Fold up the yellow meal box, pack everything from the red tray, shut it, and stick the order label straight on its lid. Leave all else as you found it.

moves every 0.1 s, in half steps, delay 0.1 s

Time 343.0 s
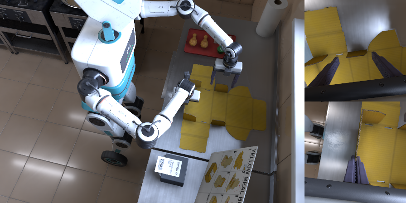C561 R538825429508597525598498479002e490750351 L588818453499600495598500478100e537734507

hold
L502524499502498501500
L504546499
L504554499500498500500
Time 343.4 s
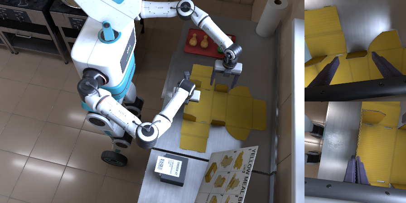C561 R538825429508597525598498479002e490750351 L588822453498600496598501479100e537735506

L506548502
L504540501
L501528498
L489516501
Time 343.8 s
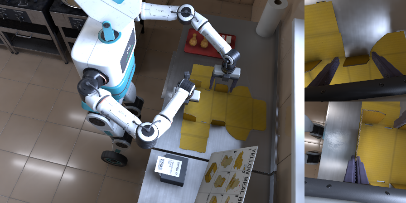C561 R538825429508597525598498479002e490750351 L588831453499600496598500480100e537742505

L478502505
L478482507
R492526498500502506500 L478468505
L472464503501500504500e498464516
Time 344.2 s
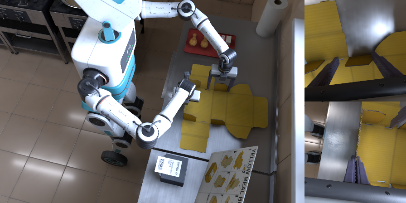C561 R538825429507597525598499480002e490750351 L585828454500600495598499480101e537736510

L465466505502500507500e497464512
L461468506501502511500
L459472508503502513495
L452480508505500514500
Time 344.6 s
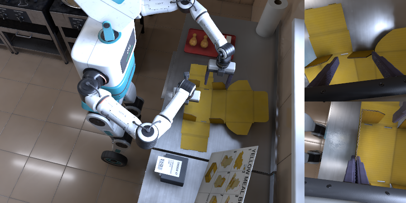C561 R537825429506596526598499481003e490750351 L579819455498600496598501480101e536729514

L448486509503500513482
L446496511
L445510512502502507481
L449524513502500501500
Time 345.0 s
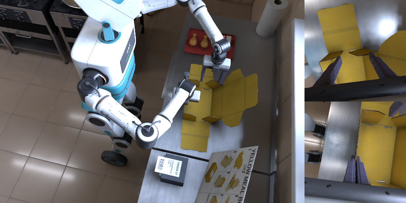C561 R537825429506596526598499481003e490750351 L571814456496600496598503480074e535724518

L456532511501500496500
L471532509500500500500
L488526505
hold
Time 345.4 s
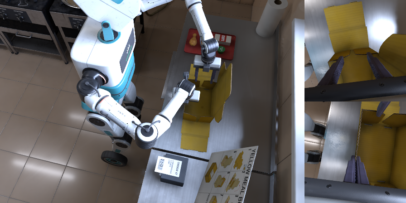C561 R537825429507596525598498481003e490751351 L563816458502600495598497480071e534720524

hold
L493522504502500507497
R499526498498508506518 L486522505
L488520505
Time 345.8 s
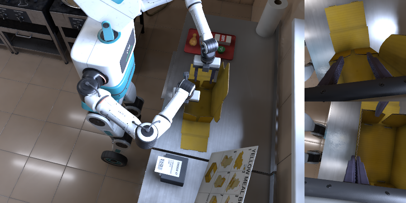C561 R537825429506596526598499481003e490751351 L563816458502600495598497480070e534720524

hold
L493520504
hold
R501502502502504501500
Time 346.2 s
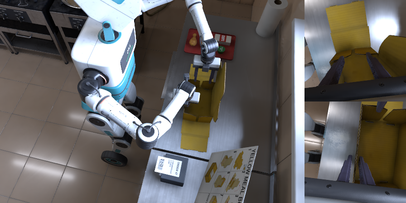C561 R537828429505597525598500479021e490752352 L562816458500600495598499480067e534720524

R500490500
R502450499500498500500
R506412493500490500496
R507418473497474497500
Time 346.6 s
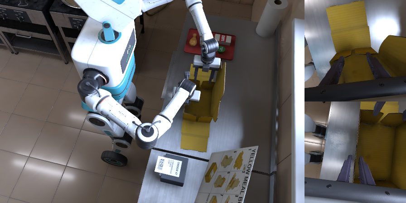C561 R537817428505597525598500482021e490747351 L562816458500600495598499480067e534720524

R507446450495458495493
R506472437494450492500
R507492434494446492496
R508500432494446492500
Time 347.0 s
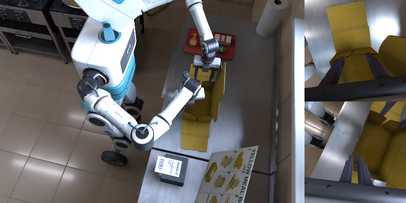C561 R539809415502597522598494518009e485744346 L562816458500600495598499480067e534720524

R508502430492446490500
R508502430492444490500
R508500430492444490500
R508500430492444490500
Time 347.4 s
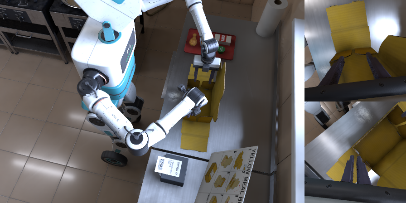C561 R540809400501598518581489557009e480744341 L562816458500600495598499480067e534720524

R509504428492444492491
R510516424491446494500
R509528420489446493500
R508550415487450495500e488510491
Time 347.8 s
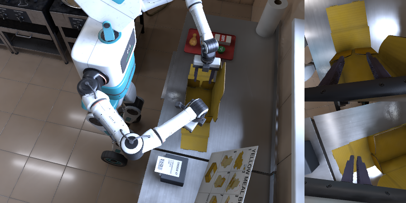C561 R542811385501599513555488583007e477745339 L562816458500600495598499480067e534720524

R510568414486454498500e489512493
R513578412484458500500 Le502504494
R511576420484464500500
R506558454490478499500
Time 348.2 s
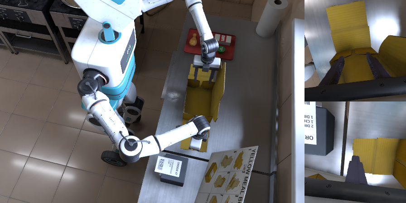C561 R544828364499600501520499598000e475749337 L562816458500600495598499480067e533719524

R504538486
R504526501
R503524505
R501516511
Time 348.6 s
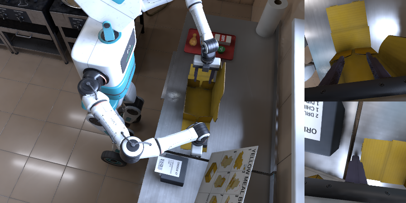C561 R544834362499600500517500599000e475751338 L562816458500600495598499480067e533719524

R504504516
R504494516502500501500
R503482511504498499500
R503470513507498498500
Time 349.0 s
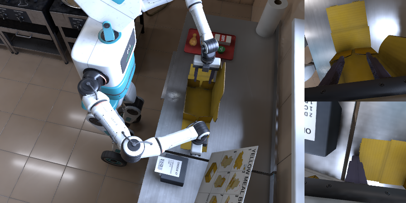C561 R544834364500600500517500599000e476752338 L562816458500600495598499480067e533719524

R504462518511500499500
R506456526521500497500
R507454535533500494500
R511458546546500491500
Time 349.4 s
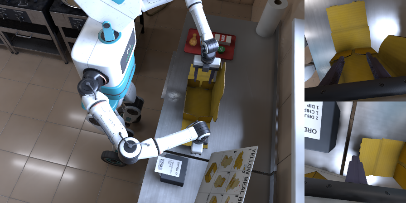C561 R545824367502599514517486598000e472750336 L562816458500600495598499480067e533719524

R512468555556500490510
R513488561558500490500
R511502559554500491539
R509508544548500492500
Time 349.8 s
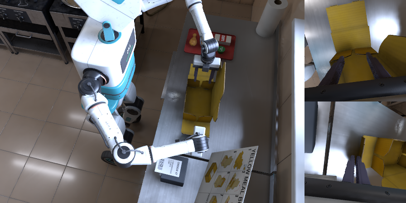C561 R547820377508588548515452586017e468754334 L562816458500600495598499480067e533719524

R506512531539500494533
R508510533526500494500
R510502542516500496500
R511492546
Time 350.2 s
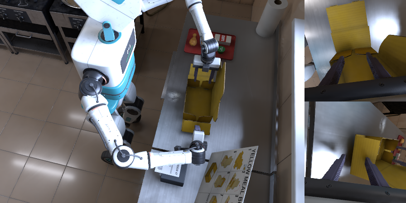C561 R548822386512571569512430570060e466763334 L562816458500600495598499480067e533719524

R510486548
R510484550
R512488551
R510488550
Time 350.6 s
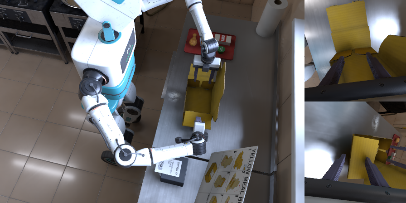C561 R550818397512571569512430570061e469763336 L562816458500600495598499480067e533719524

R510486550e518492509
R510488550e520488509
R510492548498500501497
R509498537478500505500
